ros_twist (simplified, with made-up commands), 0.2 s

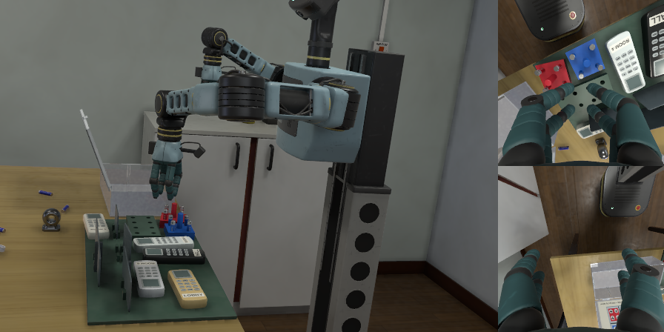R 272 -420 272, 0 0 -100, 0 100 0, 112, tips 19 -66 131, 19 66 131, -19 66 131, -19 -66 131. L 432 81 114, 0 0 -100, 34 94 0, 17, tips 19 16 131, 19 -17 131, -19 -17 131, -19 17 131. Base. Camera 539 1479 525, -21 -95 -23, -98 19 10

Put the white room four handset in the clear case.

right_twist: {linear: {x: -0.004, y: 0.018, z: 0.008}, angular: {x: -0.01, y: 0.00, z: 0.00}}
right_gripper: {position: 0.112}
right_thumb: {thumb_x: 0.000, thumb_y: 0.000, thumb_z: 0.000}
right_index: {index_x: 0.000, index_y: 0.000, index_z: 0.000}
right_middle: {middle_x: 0.000, middle_y: 0.000, middle_z: 0.000}
right_ring: {ring_x: 0.000, ring_y: 0.000, ring_z: 0.000}
left_twist: {linear: {x: -0.003, y: 0.015, z: 0.000}, angular: {x: -0.02, y: 0.00, z: 0.00}}
left_gripper: {position: 0.017}
left_thumb: {thumb_x: 0.000, thumb_y: 0.000, thumb_z: 0.000}
left_index: {index_x: 0.000, index_y: 0.000, index_z: 0.000}
left_middle: {middle_x: 0.000, middle_y: 0.000, middle_z: 0.000}
left_ring: {ring_x: 0.000, ring_y: 0.000, ring_z: 0.000}
cmd_vel: {linear: {x: 0.029, y: -0.084}, angular: {z: 0.05}}
